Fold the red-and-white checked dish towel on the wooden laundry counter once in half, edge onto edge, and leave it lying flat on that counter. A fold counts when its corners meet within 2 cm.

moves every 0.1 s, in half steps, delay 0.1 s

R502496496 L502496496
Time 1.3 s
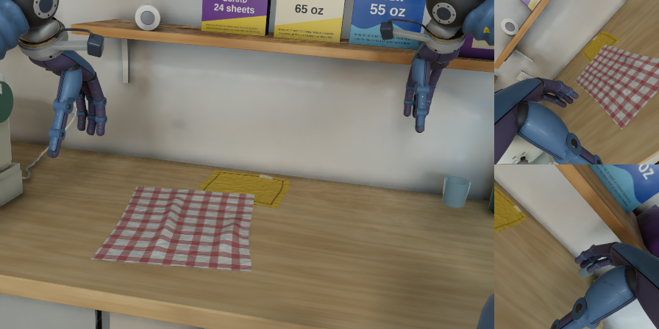C518 R581554496500600500518500598116t515473639i523611642m506611642r489611637e674536402 L438562454500600500482500402116t515527639i523389642m506389642r489389637e380574342

R498498497t500503501i500496500m500496500r500496500 L502498499t500497501i500504500m500504500r500504500
R492498498t500506502i500493500m500493500r500493500 L502498503t500494502i500507500m500507500r500507500
R481502500t500509502i500490500m500490500r500490500 L506502513t500491502i500510500m500510500r500510500
R467506500500498500500t500510501i500490500m500490500r500490500 L507504522500498500500t500490501i500510500m500510500r500510500
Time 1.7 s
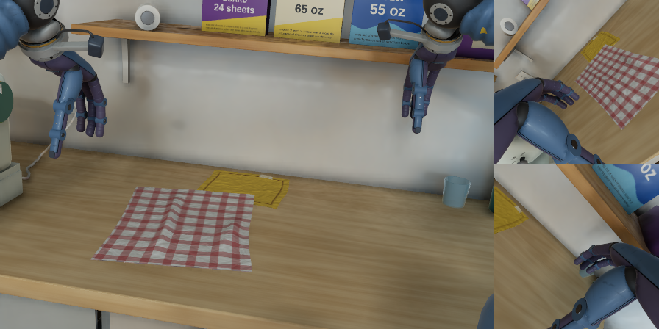C518 R579554496500600500518500598112t515478640i523605642m506605642r489606637e673536402 L438562455500600500482500402112t515522640i523395642m506395642r490394637e379573342

R452512500t500509503i500490500m500490500r500490500 L506508532500496500500t500492503i500510500m500510500r500510500
R442514502500496500500t500509501i500490500m500490500r500490500 L509512539500496500500t500491501i500510500m500510500r500510500
R428520507t500511500i500490500m500489500r500490500 L514518551t500489500i500510500m500511500r500510500
R417524509498496501500t500511500i500490500m500489500r500489500 L513522561500496500500t500495498i500511500m500511500r500511500
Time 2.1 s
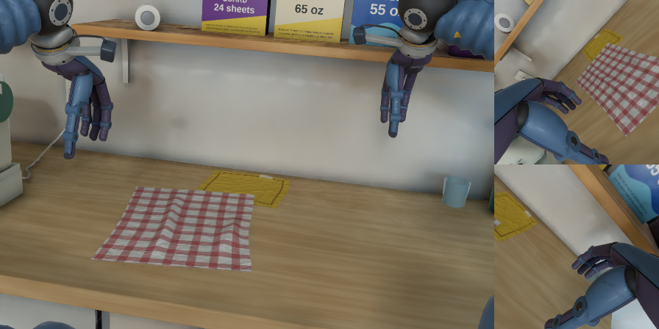C518 R568558497500600499516501599086t515491643i523591642m506592642r490592637e666536405 L440565462500600499484499401086t515509643i523409642m506408642r490408637e380547335

R412526508498496501500t500504500i500490500m500489500r500489500 L515524562t500497499i500511500m500511500r500511500
R412526505500496500500t500503500i500489500m500490500r500489500 L516526561502496499500t499495500i500511500m500510500r500511500
R414528504500496500500t500504498i500489500m500490500r500490500 L516526561502496499500i500510500m500510500r500510500
R414530504501496502500t500506499i500495500m500495500r500495500 L515528559500496500500t500492500i500505500m500505500r500505500
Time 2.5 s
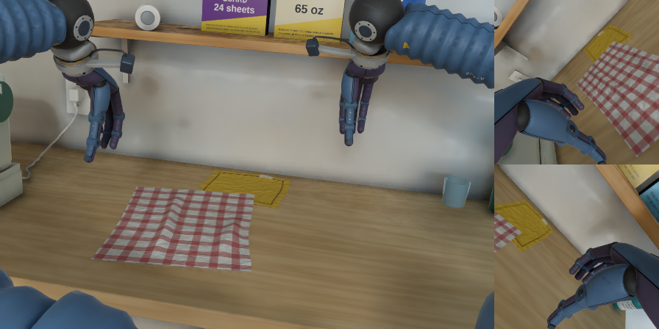C518 R549564499500600498513502599066t515497643i523577642m506577642r490578637e651537409 L442571476500600498487498401066t515504643i523423642m506423642r490422637e386529341

R415536506499496503500t500506501i500495500m500495500r500495500e418510511 L514530558500496500500t500494501i500505500m500505500r500505500
R417538504498496501500t500508501e413500507 L516534557500496500500t500493501
R420538505500496500500t500509501e413510507 L514538553500496500500t500490501i500502500
R420544505500496500500t500502500i500497499m500498499e415526506 L512540552500496500500t500497501i500503500m500502500
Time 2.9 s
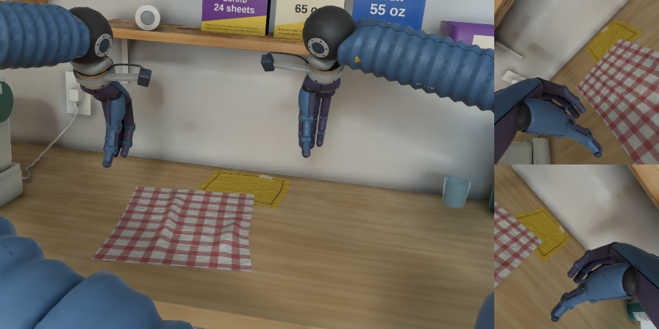C518 R531573501500600496510504599050t515506644i523571642m506571642r490571637e635538411 L445579489499600496489496401051t515495644i523429642m506429642r490429637e394519352

R424548505501496502500t500510501i499493498m500496499 L513542549502496499500t500489502i499507499m500504499
R428556504500496500500t500502500i500501500m500500501 L513550542500496500500t500498500i500499500m500499500
R436558504500496500500i500502501m500501501 L510550537500494500500t500499500i500499500m500499500
R442562502498496501500t500499499i501504501 L509550532t500502499i501496500
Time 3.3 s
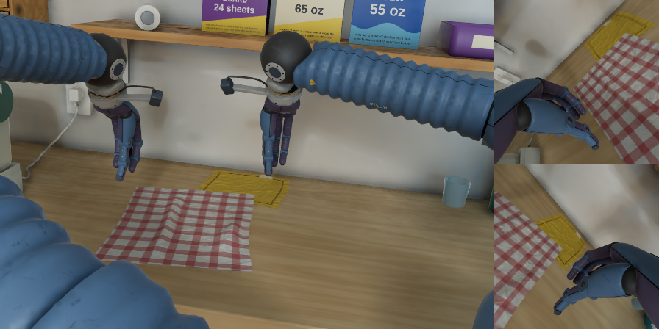C518 R514584503500600496507504600042t515512644i523568642m506569642r490571637e619543413 L447590499500600495492495400041t515487645i523432642m506430642r490429637e400516363

R455564501 L507550524500496500500
R467560500501498502500t500501500i500501500 L505548516
R478556500501496502500 L505540508501498502500
R487548499 L503536505
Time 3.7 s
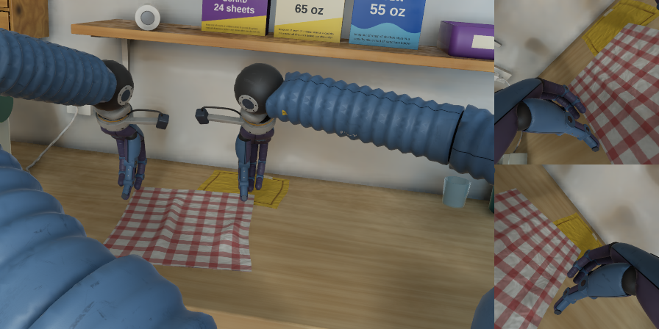C518 R505598503500600495505505600042t515513644i523571642m506570642r490571637e609551413 L448602504500600495495495400044t515488644i523430642m506430642r490429637e405516370

R492540498500498500500 L504528502500498500500
R496530498 L502524499
R499522496 L501514497
R502514496 L501508497500498500500
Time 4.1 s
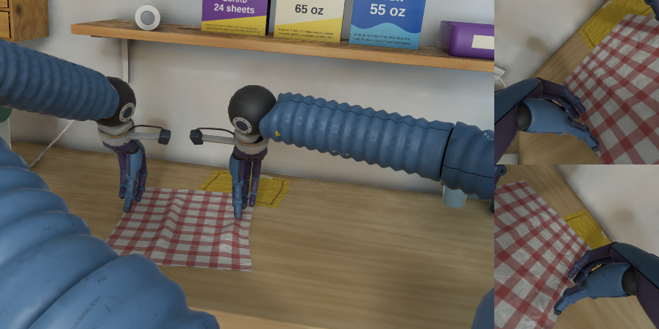C518 R503607504500600495504505600043t515513644i523571642m506570642r490571637e607555413 L449608505500600495496495400044t515488644i523430642m506430642r490429637e406518373

R503506498 L502502496
hold
hold
R501494497
hold
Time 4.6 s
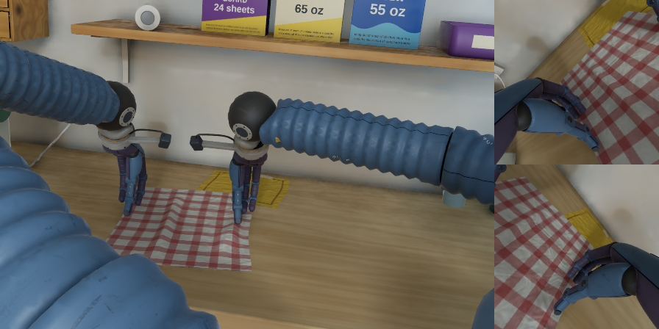C518 R503609504500600495504505600043t515513644i523571642m506570642r490571637e608557414 L449609505500600494497494400044t515488644i523430642m506430642r490429637e406518374

hold
hold
R504492495 L502492496
L504490495
hold
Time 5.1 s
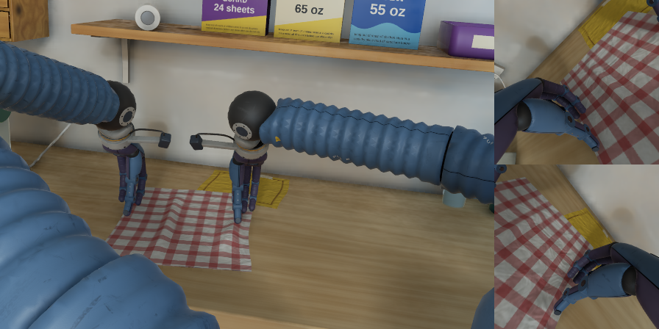C518 R503609503500600495504505600043t515513644i523571642m506570642r490571637e608557414 L449609505500600494497494400044t515488644i523430642m506430642r490429637e406518374

hold
hold
R501498497500498500500 L502498499
R502506499 L502506499
R503514501 L503514501
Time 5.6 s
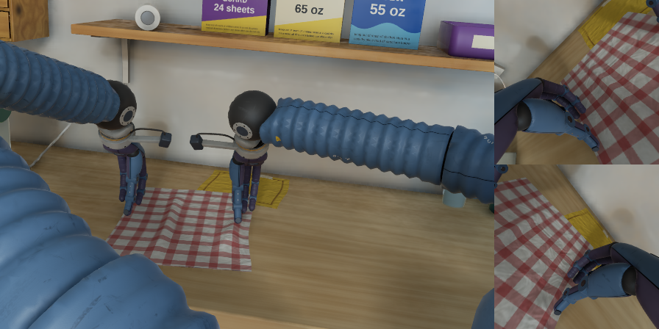C518 R503609503500600495503505600043t515513644i523571642m506570642r490571637e608557414 L449609505500600494497494400044t515488644i523430642m506430642r490429637e406518373

R503518501 L503518501
R503514501 L503514501503500501500
R503508498 L502508499
R502502496 L502502496
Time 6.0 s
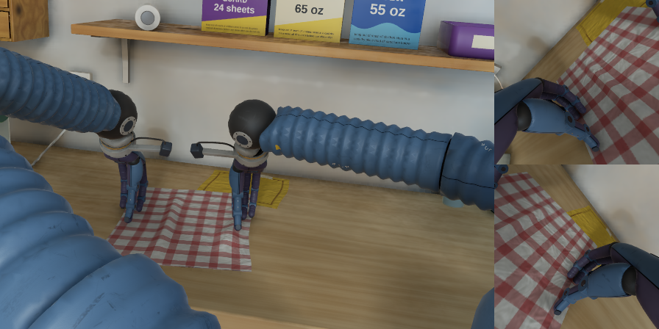C518 R503613504500600495503505600043t515513644i523571642m506570642r490571637e608559414 L449613506500600495497495400044t515488644i523430642m506430642r490429637e406519375

R502502496 L502500496
R502502496 L502500496
R502502496 L501502497m500499500
R501504497m500501500 Li499500501
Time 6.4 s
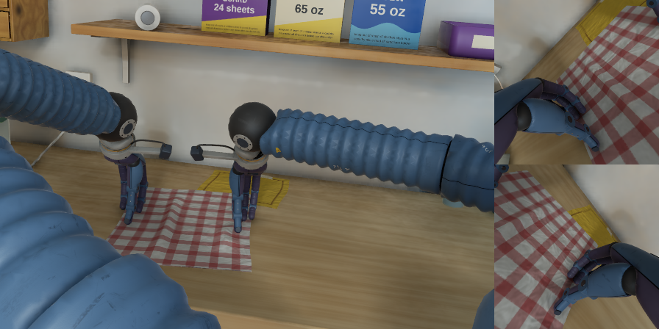C518 R503614504500600495503505600043t515513644i523571642m506570642r490571637e608559414 L449614506500600496497496400044t515488644i523430642m506430642r490429637e406519375

hold
R501502497498500501500t500502500i500499500m500498500r500498500 Lt500498500i500501501m500501501r500502500
Rt500505500i500496500m500496500r500495500 Lt500495500i500504500m500504500r500505500
Rr500495500 Lt500495500i500505500m500505500r500505500
R502500496t500505500i500496500m500496500r500495500 L502502496t500495500i500505500m500505500r500505500
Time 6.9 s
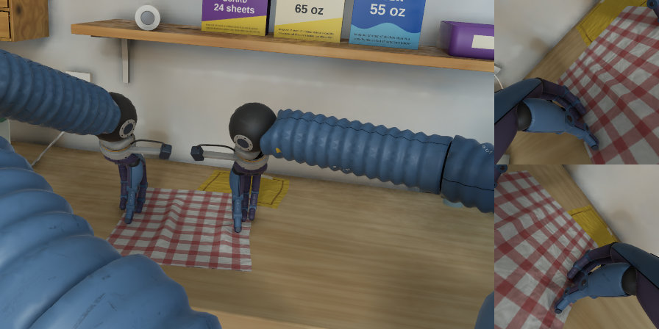C518 R503614504500600495503505600037t515515644i523568642m506567642r490568637e608560414 L449614506500600496497496400038t515485644i523432642m506432642r490432637e406519375

Rt500505500i500497501m500496501r500495500 Lt500495500i500504500m500505500r500505500
Rt500505500i500496501m500496501r500495500 Lt500495500i500504500m500505500r500505500
Rt500505500i500496500m500496500r500495500 Lt500495500i500504500m500505500r500505500
Rt500505500i500495500m500495500r500495500 L501500497t500495500i500504500m500505500r500505500
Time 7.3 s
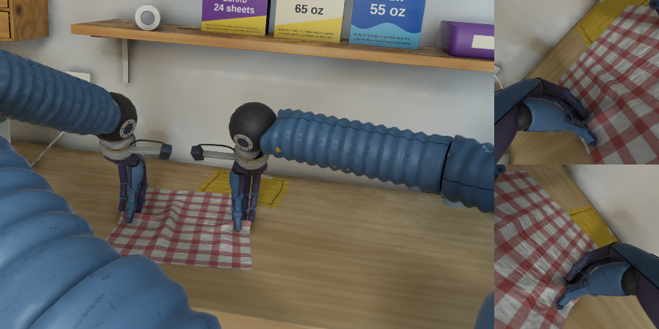C518 R503614504500600495503505600027t515521644i523563642m506562642r490561637e608559414 L449614506500600496497496400028t514481644i523438642m506438642r490439637e406519375

R501502497t500505500i500495500m500495500r500495500 Lt500495500i500504500m500505500r500505500
Rt500505500i500496500m500495500r500495500 Lt501495500i500504500m500505500r500505500
Rt500505500i500495500m500495500r500495500 Lt501495500i500504500m500505500r500505500
R503500498t500505500i500496500m500495500r500495500 Lt501495500i500504500m500505500r500505500
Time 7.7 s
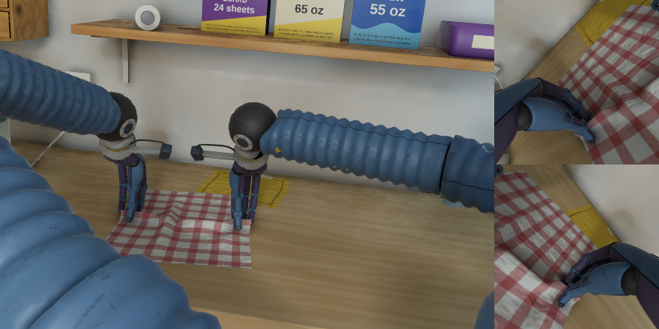C518 R503614504500600494503506600018t515524644i523558642m506556642r490555637e608560414 L449614506500600495497495400018t514477644i523443642m506445642r490445637e406519375

Rt500505500i500496500m500495500r500495500 Lt500495500i500504500m500505500r500505500
Rt500505500i500495500m500495500r500495500 Lt500495500i500504500m500505500r500505500
R501502497t500505500m500495500r500495500 Lt500495500i500504500m500505500r500505500
Rt500505500i500495500m500495500r500495500 L501502497t500495500i500504500m500505500r500505500
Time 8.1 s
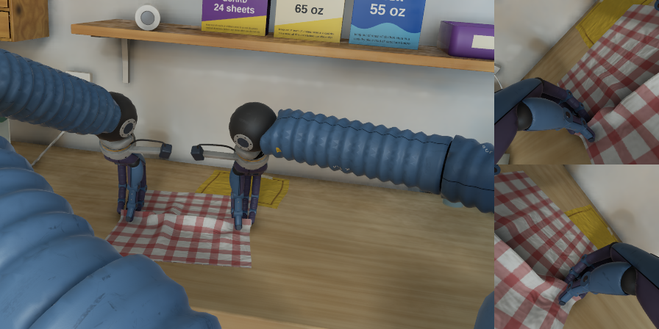C518 R503614504500600494503506600008t515527644i523552642m506549642r490548638e608560414 L449614506500600495497495400009t514474644i523448642m506451642r490452638e406519375

Rt500505500i500495500m500495500r500495500 Lt501495500i500505500m500505500r500505500
R502500499t501505500i500495500m500495500r500496500 Lt501495500i500505500m500505500r500504500
Rt501500500i500495500m500495499 Li500505500
R502502496i500494499m500498499 Lt501500500i500505500
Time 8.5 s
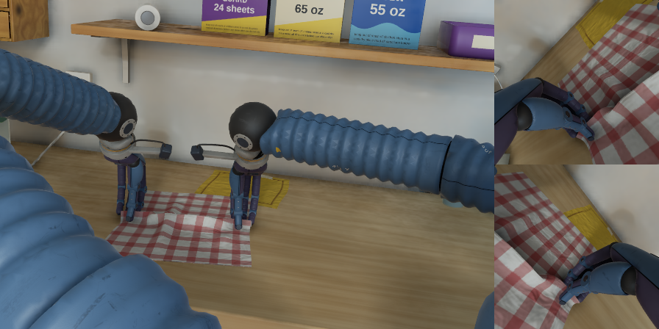C518 R503614504500600494503506600003t514528644i523547643m506545643r490542638e608560414 L449614506500600495497495400003t514473644i523454642m506456643r490458638e406519375

Rt500504500i499498499m500498499 Lt500498500i500501499m500502499
Rt501510500i498497498m500497498 L502500496t501492500i499503498m500503498
Rt501515499i498494496m500495497 Lt501486500i498505497m500505497
Rt501516499 Lt501484499i498507497
hold
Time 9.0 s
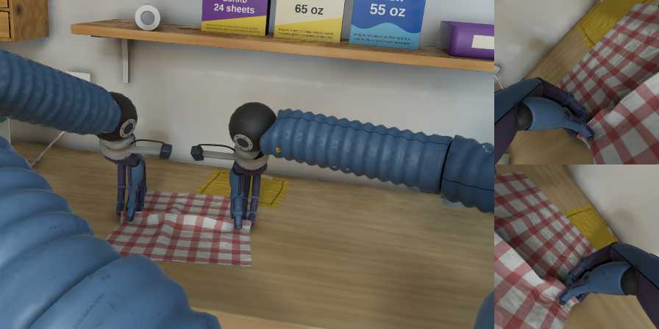C518 R503614504500600494503506600002t514528644i523545642m506545643r490542638e608560414 L449614506500600495497495400001t514472644i523456642m506456643r490458638e406519375

R502500499 L501502497m499506497
Lt501485499
Rt501515499i498493497m499494497
Lm500506497
hold
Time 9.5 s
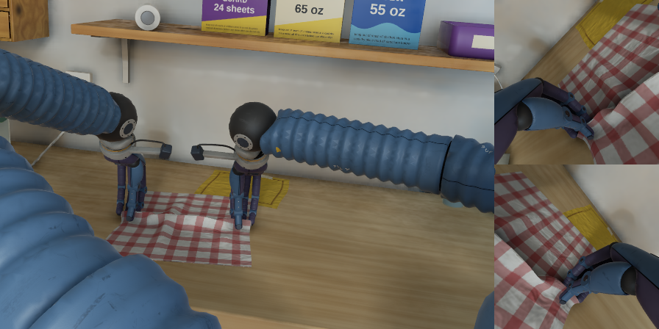C518 R503614504500600494503506600002t514529644i524545642m506546643r490542638e608560414 L449614506500600495497495400000t515471644i523456642m506457643r490458638e406519375

hold
R502488496504500499500 L501490497502500499500
R501474494510500501500 L501474497506500498500
R502444496517500501500 L501444497516500499500i498507497
R503418498523500499500 L503416498524500501500
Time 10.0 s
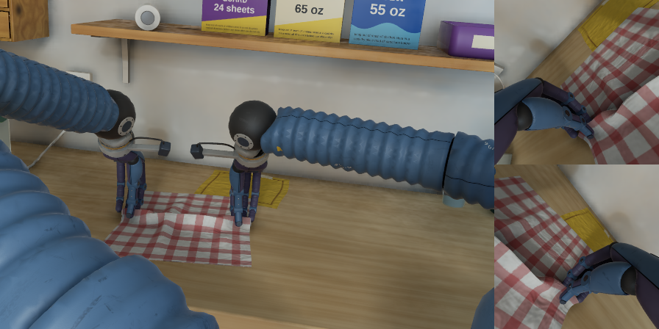C518 R503611504500600499503501600001t514529644i524545642m506546643r490542638e609558414 L449611506500600498497498400000t515470644i523455642m506457643r490458638e405519374

R504400502531500499500 L502400503529500500500
R507398510533500500500 L501398509531500499500t501486499
R508400519533500500500 L498400518532500498500
R505404523531500499500 L499404524533500500500
